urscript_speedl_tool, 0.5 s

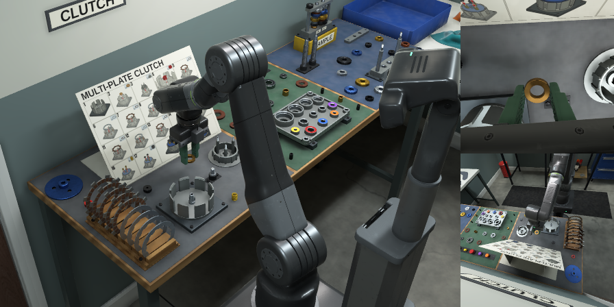R -95 1013 1267, 0 100 1, 67 0 74, 33. Base. Camera 1945, 1 62 79, 100 -2 0

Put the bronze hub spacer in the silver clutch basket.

speedl(in_tool([-0.162, -0.145, -0.057, 0.00, 0.00, 0.00]), a=5)
rq_move(255)
set_base([0.000, 0.000, 0.000])
